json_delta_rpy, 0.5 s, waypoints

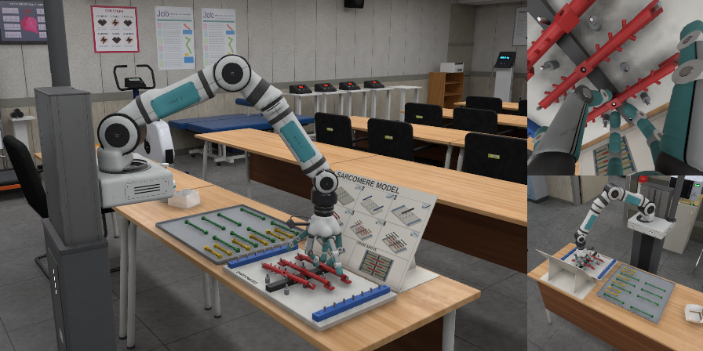R 556 -287 777, -2 0 -100, 100 9 -2, 27, tips 0 -21 147, 112 -36 129, 13 17 147, -13 17 147, -112 -36 129. Base. Camera -332 -1441 1404, 50 83 -24, 86 -51 -1

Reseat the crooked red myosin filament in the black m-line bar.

{"arm": {"position": {"x": -47.5, "y": 3.4, "z": 33.5}, "rotation": {"roll": 1.2, "pitch": -10.5, "yaw": 0.2}, "grip": 0.16, "thumb": {"thumb_x": 0.0, "thumb_y": 0.3, "thumb_z": -0.6}, "index": {"index_x": 0.6, "index_y": -0.1, "index_z": -0.6}, "middle": {"middle_x": -0.3, "middle_y": 0.3, "middle_z": 0.0}, "ring": {"ring_x": 0.4, "ring_y": 0.5, "ring_z": 0.0}, "little": {"little_x": -0.8, "little_y": -0.1, "little_z": -0.7}}, "base": {"forward": -0.1, "left": -0.1, "turn_left": 0.0}}
